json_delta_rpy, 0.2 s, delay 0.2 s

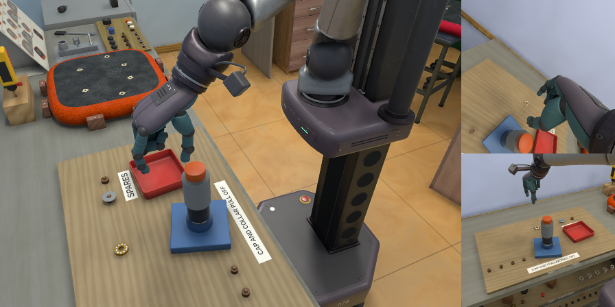R 543 281 1061, 2 0 -100, 99 10 2, 35, tips 15 13 125, 16 81 125, 6 44 74, -10 40 66, -22 39 60. Camera 596 759 1478, -25 -72 -65, -94 34 0

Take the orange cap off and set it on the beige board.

{"arm": {"position": {"x": -21.0, "y": -17.3, "z": -14.4}, "rotation": {"roll": 0.1, "pitch": -0.1, "yaw": 1.7}}}
